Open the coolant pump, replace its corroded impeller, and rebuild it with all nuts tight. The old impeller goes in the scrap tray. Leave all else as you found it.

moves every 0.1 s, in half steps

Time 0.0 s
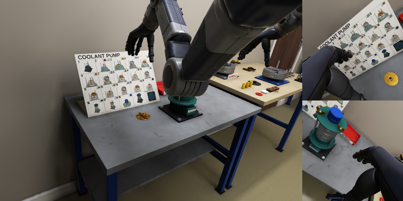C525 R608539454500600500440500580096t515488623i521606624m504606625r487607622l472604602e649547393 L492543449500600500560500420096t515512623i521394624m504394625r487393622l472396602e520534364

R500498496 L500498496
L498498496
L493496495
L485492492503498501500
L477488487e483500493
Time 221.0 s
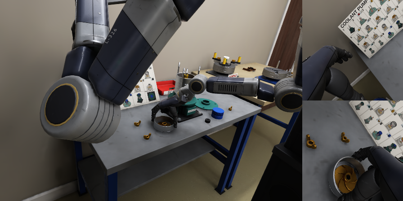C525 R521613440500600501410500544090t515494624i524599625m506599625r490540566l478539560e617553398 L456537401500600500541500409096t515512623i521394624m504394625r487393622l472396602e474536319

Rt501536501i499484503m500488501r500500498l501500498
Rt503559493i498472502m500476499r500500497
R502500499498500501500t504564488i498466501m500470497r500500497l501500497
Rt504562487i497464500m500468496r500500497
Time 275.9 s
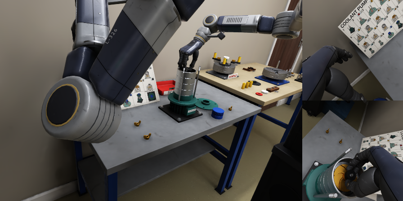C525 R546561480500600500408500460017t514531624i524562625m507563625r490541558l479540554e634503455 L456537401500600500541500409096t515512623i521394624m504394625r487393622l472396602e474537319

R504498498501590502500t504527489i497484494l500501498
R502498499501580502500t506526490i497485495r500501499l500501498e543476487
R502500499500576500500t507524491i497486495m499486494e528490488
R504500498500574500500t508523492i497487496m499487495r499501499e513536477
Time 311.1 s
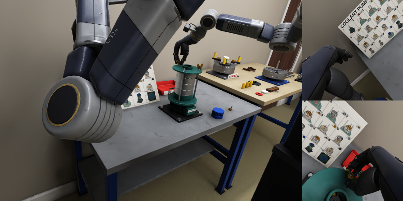C525 R537556493500600500437500578011t516533624i524560626m506558626r490543556l478542551e630514451 L456537401500600500541500409096t515512623i521394624m504394625r487393622l472396602e474537319

Rt500497500i500504500m500504500
Rt500493500i500509499m500509500r500499502l500499501
Rt500495500m500509499r500497503l501497503
Ri500504500m500506500r500498506l500499504
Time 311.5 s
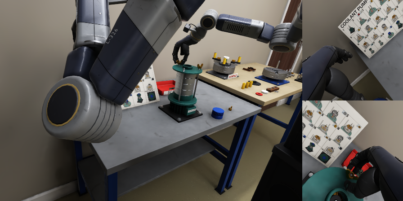C525 R538556492500600499437500578025t515527624i524568625m506567625r490541558l478540552e630514451 L456537401500600500541500409096t515512623i521394624m504394625r487393622l472396602e474537319

Rm501501500r500499504l500499503
Ri500499500l500501504
R504482500r500500502l501499504
R509450500t500500501e506474512
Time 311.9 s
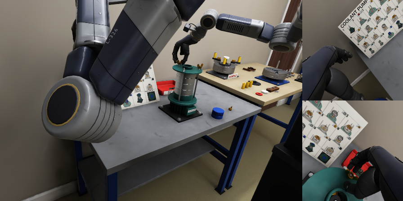C525 R538556492500600499437500578027t515526624i524568626m507568625r490540562l478540557e630513451 L456537401500600500541500409096t515512623i521394624m504394625r487393622l472396602e474537319

R533444499500498500500r500500502l501499502e527474504
R574466500r500500502e561490482
R603486503498496501500r500500502e582504462
R612496503498494501500e584508450
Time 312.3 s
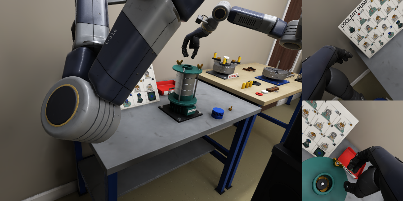C525 R551547493500600499436500577027t515526625i524568625m507568625r490540565l479539559e642511448 L456537401500600500541500409096t515512623i521394624m504394625r487393622l472396602e474537319

R611500501e581508443
R608504500500496500500e573508437
R608508500500494500500e565506435
R607512503e558506434
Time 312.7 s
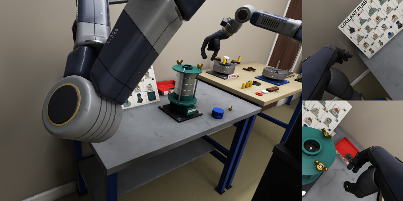C525 R576548494499600499433500574027t515526625i524568625m507568625r490540565l479539559e659513434 L456536401500600500541500409096t515512623i521394624m504394625r487393622l472396602e474537319

R606520501500496500500e549508434
R606528501499496498500
R602536501499496498500
R598546502500494500500
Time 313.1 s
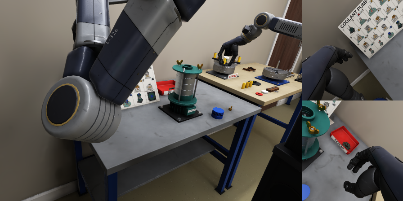C525 R599554494499600499431500572027t515526625i524568625m507568625r490540565l479539559e668515419 L456536401500600500541500409096t515512623i521394624m504394625r487393622l472396602e474537319

R589558502
R577572501500496500500e503520458
R563586499499494498500e495522469
R547594500e485530476
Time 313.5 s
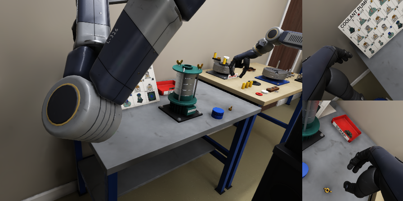C525 R616570495499600499428500569027t515526625i524568625m507568625r490540565l479539559e669521409 L456536401500600500541500409096t515512623i521394624m504394625r487393622l472396602e474537319

R531600500502496499500e478536484
R515604499502494499500e472536494
R505606497e467536501
R501606497500496500500e465534507
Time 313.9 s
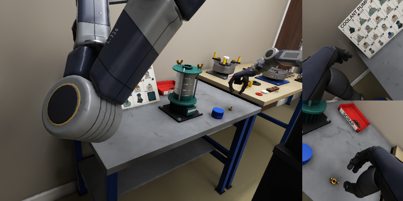C525 R620593495499600499426500567027t515526625i524568625m507568625r490540565l479539559e663528407 L456536401500600500541500409096t515512623i521394624m504394625r487393622l472396602e474537319

R501590497e469528509
R499558498502498499500
R499528498
R501508497
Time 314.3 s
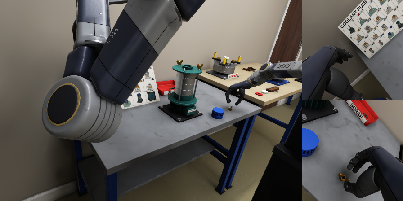C525 R620607495499600499424500566027t515526625i524568625m507568625r490540565l479539559e658533409 L456536401500600500541500409096t515512623i521394624m504394625r487393622l472396602e474537319

hold
hold
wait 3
R500498500
hold
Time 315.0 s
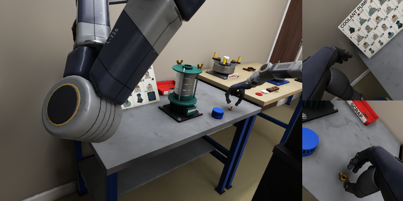C525 R620607495499600499425500566027t515526625i524568625m507568625r490540565l479539559e658533409 L456536401500600500541500409096t515512623i521394624m504394625r487393622l472396602e474537319

R499498498
hold
hold
R498522501500498500500
R496544505
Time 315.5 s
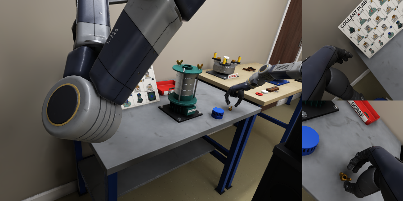C525 R620611495499600499424500565027t515526625i524568625m507568625r490540565l479539559e657534409 L456536401500600500541500409096t515512623i521394624m504394625r487393622l472396602e474537319

R495546503
R500534500
R501518497
R501504497
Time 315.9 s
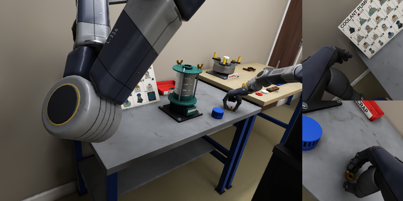C525 R619617496499600499424500565027t515526625i524568625m507568625r490540565l479539559e653536411 L456536401500600500541500409096t515512623i521394624m504394625r487393622l472396602e474537319

R501500497502500499500
Rt500505500i500495500m500496500
Rt500506500m500495500
Rt500506500i500494500m500495500
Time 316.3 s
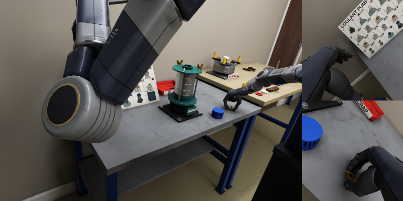C525 R620617496500600500424500565019t515529625i524563626m507564625r490540565l479539559e653536411 L456536401500600500541500409096t515512623i521394624m504394625r487393622l472396602e474537319

Rt500507499i500494500m500495500
Rt500507499i500494500m500495500
Ri500494500m500495500
Rt499500500i500499500m500497500
Rt500507498i499496499m499498499
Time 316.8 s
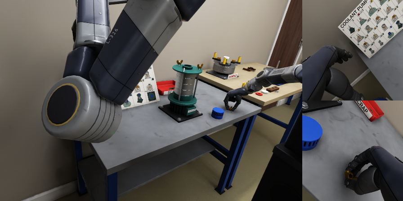C525 R619617496500600500424500565011t515532625i524558626m507559626r490540565l479539559e653536411 L456537401500600500541500409096t515512623i521394624m504394625r487393622l472396602e474537319

Rt501514495i498494497m499495497r500501498l500500498
Rt502519493i498491496m499493496r500500497l501500497
Rr500500497
Ri498490497m500492497r500500497l501501497
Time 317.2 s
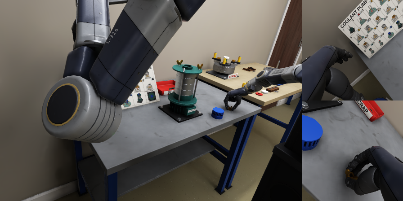C525 R619617496500600500424500565008t515535624i524558625m506559625r490540563l479539557e653536411 L456537401500600500541500409096t515512623i521394624m504394625r487393622l472396602e474537319

Rt501516495r500500497
Rr500500497l500500498
Rm500492496r500501497l500500498
R500496500
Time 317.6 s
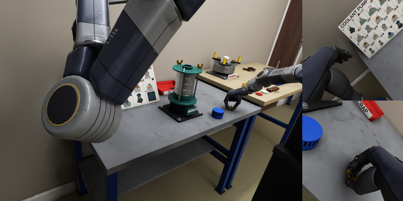C525 R619617496500600500424500565008t515535624i524557626m506558625r490540559l479540554e653536411 L456536401500600500541500409096t515512623i521394624m504394625r487393622l472396602e474537319

R500470500r500501498l500501498
R501438497e530480489
R501412497500502500500e540472486
R501400497500504500500r500501499l500501499e539468489
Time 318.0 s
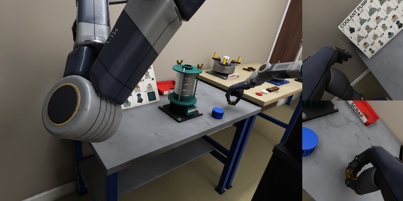C525 R620605496500600500424500566008t515535624i524557626m506558625r490541557l479541552e658532409 L456537401500600500541500409096t515512623i521394624m504394625r487393622l472396602e474537319

R499394498500504500500e537466492
R497394499498504501500e534466496
R494396496498504501500t502517494r499501499e531466500
R487396493500504500500e529464503
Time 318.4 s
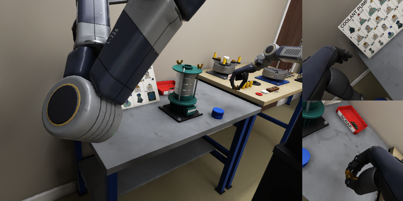C525 R619582496500600500427500568008t515535624i524557626m506558625r490542556l478541551e666525408 L456537401500600500541500409096t515512623i521394624m504394625r487393622l472396602e474537319

R471400488501504502500e523466506
R458406484500504500500e518470513
R443416477498504501500e512474519
R433426474498504501500e506478524
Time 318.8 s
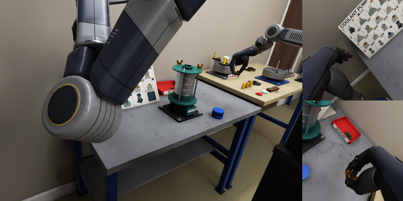C525 R610562492500600500429500570008t515535624i524557626m506558625r490543556l478541551e670518410 L456536401500600500541500409096t515512623i521394624m504394625r487393622l472396602e474537319

R422438471500504500500e499484532
R413452466500506500500e491490539
R407464464e481496546
R405472464498504501500e473500552
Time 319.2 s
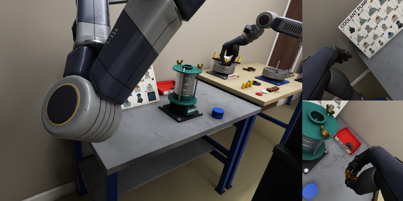C525 R594551487500600500431500573008t515535624i524557626m506558625r490543556l478541551e668516418 L456536401500600500541500409096t515512623i521394624m504394625r487393622l472396602e474537319

R404480462500504500500e464504557
R402486463501504502500e454506560
R402492463501506502500e446508561
R402496463e435508562
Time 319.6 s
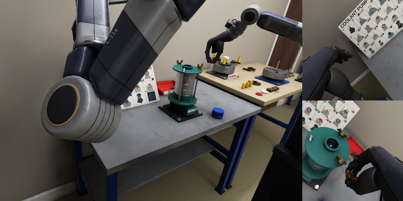C525 R570548478500600500434500575008t515535624i524557626m506558625r490543556l478541551e659517431 L456537401500600500541500409096t515512623i521394624m504394625r487393622l472396602e474537319

R403498460500504500500e426508561
R404498462500506500500e418506558
R404500462e411504555
R409506464500504500500e413504545
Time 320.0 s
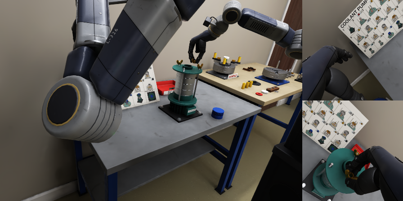C525 R548547470500600500437500577008t515535624i524557626m506558625r490543556l478541551e641518444 L456537401500600500541500409096t515512623i521394624m504394625r487393622l472396602e474537319

R438514476e440506524
R471518488501502502500e473508505
R493512495
R503504496
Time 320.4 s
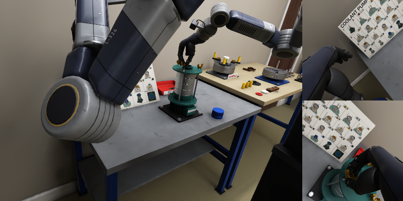C525 R539551467500600500438500578008t515535624i524557626m506558625r490543556l478541551e632519447 L456537401500600500541500409096t515512623i521394624m504394625r487393622l472396602e474537319

hold
hold
hold
hold
hold
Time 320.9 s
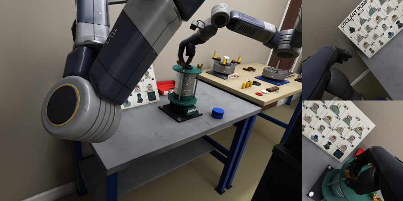C525 R539551466499600500438499578008t515535624i524557626m506558625r490543556l478541551e633520447 L456537401500600500541500409096t515512623i521394624m504394625r487393622l472396602e474537319

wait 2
R504502500
R504506500
R504512498
R501516497
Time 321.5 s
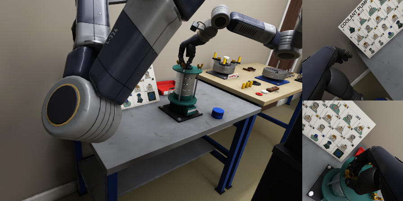C525 R540552467499600500438499578008t515535624i524557626m506558625r490543556l478541551e633520446 L456537401500600500541500409096t515512623i521394624m504394625r487393622l472396602e474537319

R501516497
R504516498
R504510498
hold
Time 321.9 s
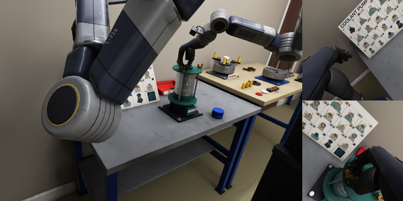C525 R539556467499600500438499578008t515535624i524558626m506558625r490543556l478541551e634522444 L456537401500600500541500409096t515512623i521394624m504394625r487393622l472396602e474537319

hold
R504500498t501512496i498492497m500494498
Rt500504499i499497499m500498499
Rt500499500i500501500m500501500
Rt500498500i500502500m500502500
Rt500497500i500503500m500503500
Rt500496500i500504500m500504500
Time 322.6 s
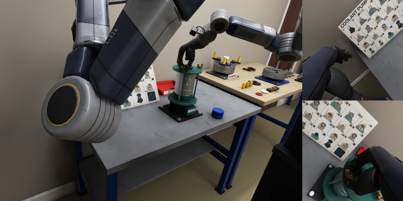C525 R540556467499600500438499578014t515533624i524561626m507561625r490543556l478541551e634522444 L456537401500600500541500409096t515512623i521394624m504394625r487393622l472396602e474537319

Rt500493500i500509499m500508500r500500503l500499501
Ri499507499m500505500r500499504l501498505
Ri499504499r500498507l500499504
Rr500499504l500499503
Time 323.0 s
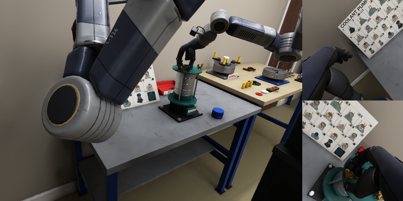C525 R540556467499600500438499578027t515526624i524569625m507568625r490541561l478540555e634522444 L456537401500600500541500409096t515512623i521394624m504394625r487393622l472396602e474537319

R501492497i500499500r500501503l500500502
R502460499r500500502
R500432500r500500502l501500502
R501450497e490472523
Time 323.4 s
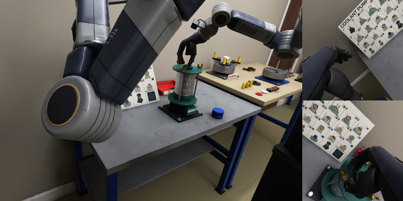C525 R540548467499600500438499578027t515526624i524568625m507568625r490541564l478540557e632519447 L456537401500600500541500409096t515512623i521394624m504394625r487393622l472396602e474537319

R501482497r500500501l500500502e497486511
Rr500499501l500500502
hold
Ri500501500
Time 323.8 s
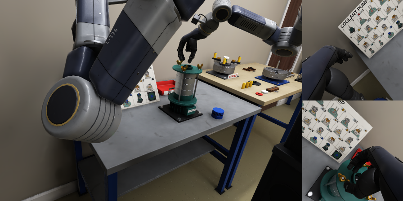C525 R540546467499600500438499578027t515526624i524568625m507568625r490540566l478539560e632517448 L456537401500600500541500409096t515512623i521394624m504394625r487393622l472396602e474537319

Rt515505500i501511501m500505502r500500502
Rt539525492i503536498m500521505r500498515l501499506
Rt549544477i503558485m499550499r497523546l497506527
Rt533557462i501555475m498573478r493574547l488541543
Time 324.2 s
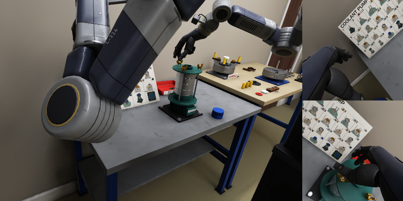C525 R540546467499600500438499578036t555548617i526605623m507594630r490540588l482540571e632518448 L456537401500600500541500409096t515512623i521394624m504394625r487393622l472396602e474537319

Rt500556456i500534479m498558473r493603510l478574522
Rt488535472i500513489l486573495
Rt491513489i500507493m499504497r500525487l495533490
Rt497500502i496494506m499490509r500501499l500507494
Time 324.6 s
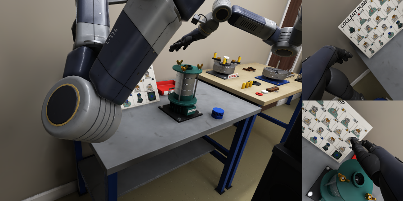C525 R540546467499600500438499578029t559601576i526640600m504649607r483639603l459615593e632518448 L456537401500600500541500409096t515512623i521394624m504394625r487393622l472396602e474537319

Rt498486509i491464524m499457521r501480513l500494504
Rt489472512i491430527m500413502r504431511l507463511
Rt477460506i495426515m502411464r507408477l516430492
Rt468458495i500447500m503446449r506431452l516437467
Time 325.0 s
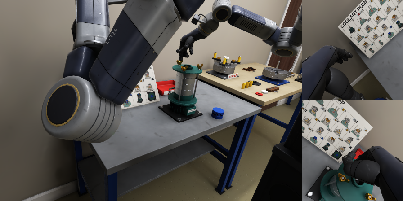C525 R540546467499600500438499578000t540567588i516565628m505549596r488550599l464551595e632518448 L456537401500600500541500409096t515512623i521394624m504394625r487393622l472396602e474537319

Rt478472494i501473496r503474455l519470461
Rt487484495i500491498l506495478
Ri500497499r500500493l501499492
R502498499501496502500l501500495
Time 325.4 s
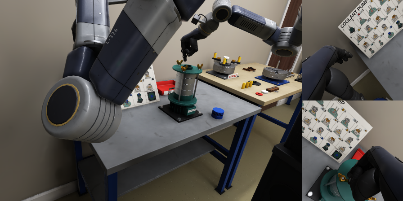C525 R539546467499600500438499578000t522545581i517548625m506544575r490540567l478539562e632518448 L456537401500600500541500409096t515512623i521394624m504394625r487393622l472396602e474537319

R505500504506478512500t499499499i500498499l500500497
R506504508512460523500i500501500
R507506510513450529500
R506510512511450530500i500502501e568502454
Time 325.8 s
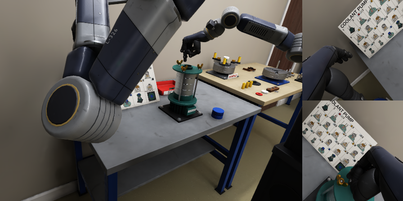C525 R539547469482598505419482555000t521544580i518546624m506544575r490540566l478539560e644521440 L456536401500600500541500409096t515512623i521394624m504394625r487393622l472396602e474537319

R504522516507464523500e547498469
R503534514504480516500e525502478
R499536507502490508500
R503530501
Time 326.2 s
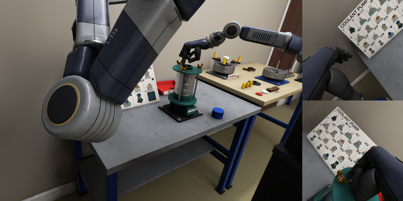C525 R539554471472596504414473543000t521544580i518548625m506544575r490540566l478539560e650521435 L456537401500600500541500409096t515512623i521394624m504394625r487393622l472396602e474537319

R519518497
R533506494
R531498482
R520498469
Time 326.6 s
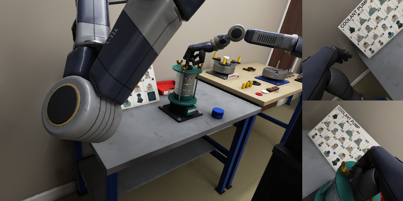C525 R544555469471596505414472543000t521544580i517551626m506544575r490540566l478539560e654522431 L456537401500600500541500409096t515512623i521394624m504394625r487393622l472396602e474537319

R506500463i500497499
R491500462i500496499
R477500469i500496499
R465500480
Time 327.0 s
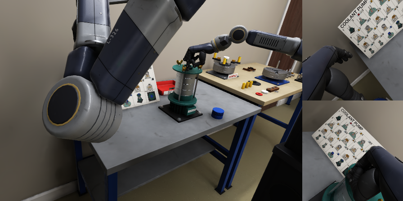C525 R542556463472596505414472543000t521544580i518546624m506544575r490540566l478539560e654525427 L457536401500600500541500409096t515512623i521394624m504394625r487393622l472396602e474537319

R461498498
R465498516i500501500
R479498529
R494500537i500501500
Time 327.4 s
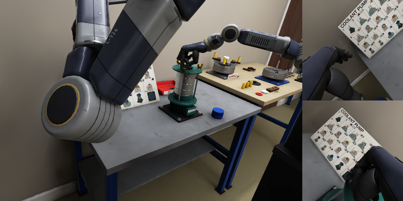C525 R536556466472596504414473543000t521543581i518543623m506544575r490540566l478539560e648526433 L456537401500600500541500409096t515512623i521394624m504394625r487393622l472396602e474537319

R512500537i499502501
R529500530i499503501e520480503
R540500517i499503501e529482492
R545500499i499504501
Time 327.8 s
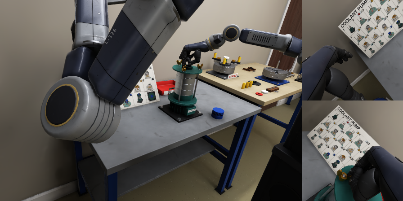C525 R541556471471596504414472543000t521544580i517548625m506544575r490540566l478539560e651523433 L456537401500600500541500409096t515512623i521394624m504394625r487393622l472396602e474537319

R538500483
R526500468i499502501
R508498460
R491498462i499500500
